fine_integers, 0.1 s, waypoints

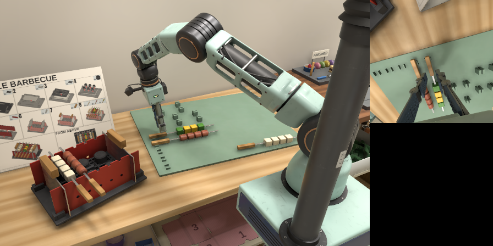R 631 151 908, -2 -18 -98, 100 -9 -1, 28. Base. Camera -366 534 1575, 76 -37 -53, -43 -90 1
63095,15122,90797,22223,20382,-2084,2832,0,0,0

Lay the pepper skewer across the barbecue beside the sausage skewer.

63103,15095,88268,22149,20498,-1992,2831,1,-18,-1
